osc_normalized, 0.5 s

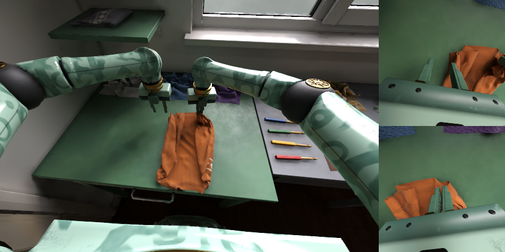R 592 -23 797, 0 0 -100, 14 -99 0, 5. L 561 148 836, 1 -1 -100, -1 -100 1, 37. Base. Head 3 55. Camera 182 4 1262, 57 3 -82, 5 -100 0

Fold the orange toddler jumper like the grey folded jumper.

[0.026, -0.010, -0.054, 0.000, -0.008, -0.098, 1.00, 0.000, 0.000, 0.000, 0.000, 0.000, 0.000, 0.33, 0.000, 0.000, 0.000, 0.000, 0.000]
